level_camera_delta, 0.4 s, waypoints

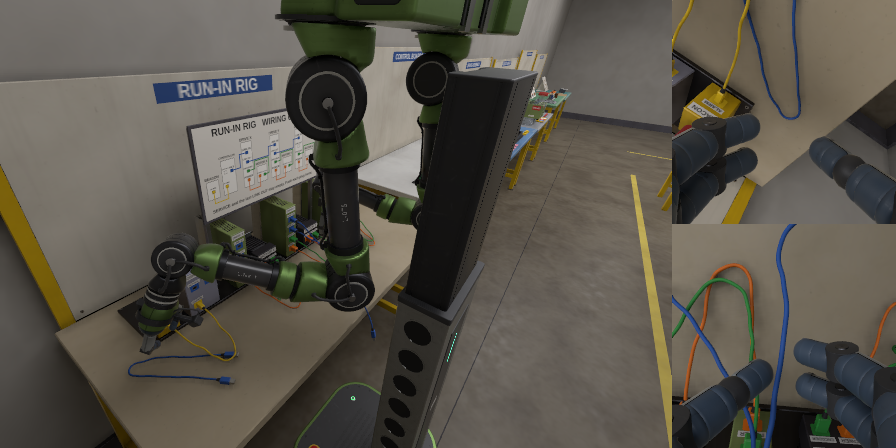R -2 646 1052, -6 100 -7, -35 -9 -93, 12, tips 0 -15 146, 12 15 147, -12 14 147. L -362 600 517, -28 91 31, -19 27 -95, 30, tips 0 24 145, 12 -23 146, -12 -23 147. Base. Camera 843, 2 50 87, 100 -5 0

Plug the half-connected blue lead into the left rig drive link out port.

R588557431506482496488t500510496i500491497m500493497 L500500500500500500499t500499500i500500500m500501500 B500500500
